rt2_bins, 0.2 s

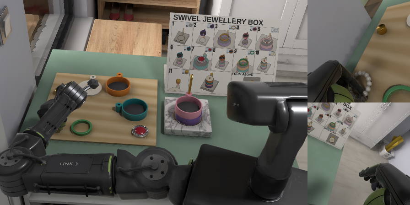R 381 -141 322, 0 0 -100, 100 0 0, 96, tips 15 -12 123, 21 106 124, 4 106 125, -13 107 122, -28 104 102. L 314 625 34, 1 -1 -100, -34 -94 0, 0, tips 15 -38 124, 16 -57 125, 7 -44 65, -10 -41 57, -21 -40 52. Base. Camera -504 105 951, 74 19 -65, 30 -95 7

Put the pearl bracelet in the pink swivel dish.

0 128 128 128 128 128 128 0 128 128 128 128 128 128 128 128 128 128 128 128 128 128 128 133 117 145 129 129 126 254 128 128 128 128 128 128 128 127 127 127 127 128 128 127 127 128 128 128
